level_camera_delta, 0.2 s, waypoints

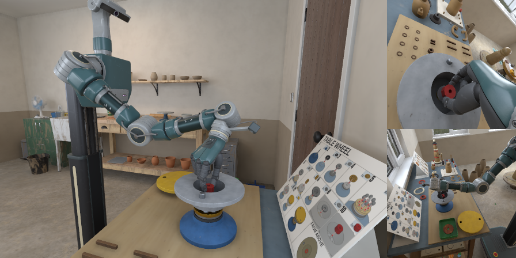R 46 253 521, -1 100 -1, -68 -1 -73, 14, tips 14 27 124, 15 67 126, 6 45 63, -10 43 56, -22 42 51. Base. Camera 400, 0 17 99, 100 -1 0

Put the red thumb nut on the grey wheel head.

R501500502501485500499t499499500i500501500m500500500r500499500l501499501 B500500500
